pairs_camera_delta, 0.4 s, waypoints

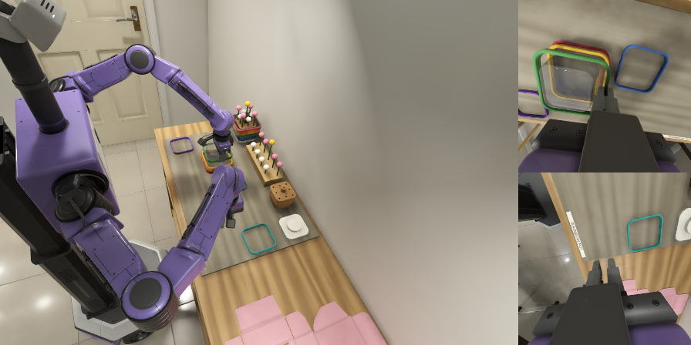R -109 160 920, -12 66 74, 92 -21 33, 14. L -165 -61 1237, -12 66 75, 38 72 -58, 4. Base. Camera 989, 12 -66 -74

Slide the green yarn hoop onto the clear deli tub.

R: position x=+0 y=+0 z=+0 | L: position x=-1 y=+5 z=+6 rotation rx=+0.0 ry=+0.1 rz=-0.1 grip=-4 | base forward=+0 left=+0 turn_left=+0.0
